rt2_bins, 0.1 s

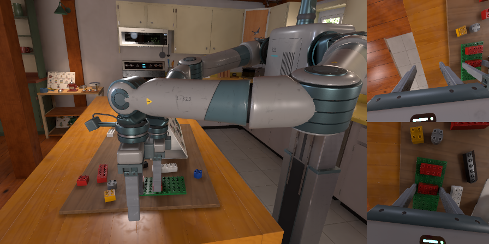R 650 166 999, 0 0 -100, -10 -99 0, 77. L 718 369 1080, 0 0 -100, -10 -99 0, 77. Base. Camera 702 809 1430, -20 -93 -32, -98 20 3

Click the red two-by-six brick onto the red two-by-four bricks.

0 127 127 137 128 128 128 101 129 127 129 128 128 128 91 128 128 128
